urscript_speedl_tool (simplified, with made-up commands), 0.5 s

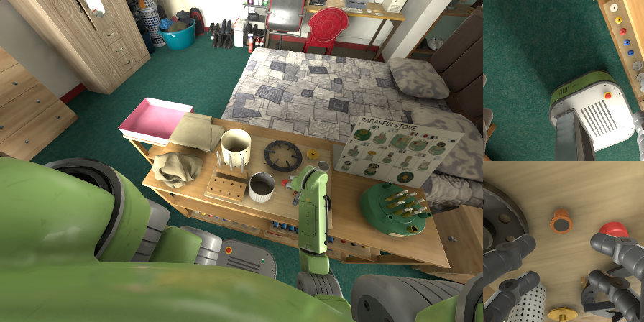R 269 705 297, 17 94 30, -87 0 50, 46, tips 18 -31 146, 18 31 146, -18 31 146, -18 -31 146. L -495 726 117, 0 100 0, 70 0 71, 126, tips 18 74 147, 18 -74 147, -18 -74 147, -18 74 147. Base. Camera 785, 0 85 53, 100 0 0

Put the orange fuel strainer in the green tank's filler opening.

right: speedl(in_tool([0.001, -0.001, 0.061, 0.00, 0.00, 0.00]), a=5)
right: rq_move(190)
right: set_thumb([0.000, 0.016, 0.000])
right: set_index([0.000, -0.015, 0.000])
right: set_middle([0.000, -0.013, 0.000])
right: set_ring([0.000, 0.013, 0.000])
left: speedl(in_tool([0.000, 0.000, 0.000, 0.00, 0.00, 0.00]), a=5)
left: rq_move(0)
left: set_thumb([0.000, 0.000, 0.000])
left: set_index([0.000, 0.000, 0.000])
left: set_middle([0.000, 0.000, 0.000])
left: set_ring([0.000, 0.000, 0.000])
set_base([0.000, 0.000, 0.000])
